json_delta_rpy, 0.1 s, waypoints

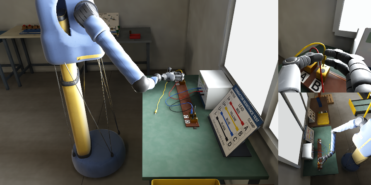R 844 -52 108, 96 23 -13, 24 -97 3, 3, tips 0 -15 159, 15 9 160, -15 12 161. Base. Camera 101 -1806 1066, 16 84 -52, 98 -21 -3

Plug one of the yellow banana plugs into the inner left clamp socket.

{"arm": {"position": {"x": 3.3, "y": 0.8, "z": -3.2}, "rotation": {"roll": -0.1, "pitch": 0.1, "yaw": 0.1}, "grip": 0.00, "thumb": {"thumb_x": 0.0, "thumb_y": 12.5, "thumb_z": -7.6}, "index": {"index_x": 0.0, "index_y": -8.7, "index_z": -5.0}, "middle": {"middle_x": 0.0, "middle_y": -11.5, "middle_z": -6.4}}, "base": {"forward": 0.2, "left": 0.4, "turn_left": 0.0}}
